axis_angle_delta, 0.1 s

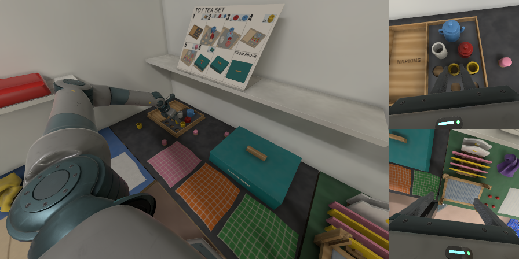R 410 -323 1147, 0 0 -100, 0 -100 0, 128. L 628 609 800, 50 -1 -87, -2 -100 0, 35. Base. Head 38 42. Camera 120 52 1384, 58 46 -67, 62 -79 0

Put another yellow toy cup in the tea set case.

right position: 0.0 0.0 0.0; rotation: 0.53 -0.84 0.07 0.1
left position: -0.1 -0.1 0.0; gripper: 4.5
base: 0.0 0.0 0.0
head: -0.1 0.0
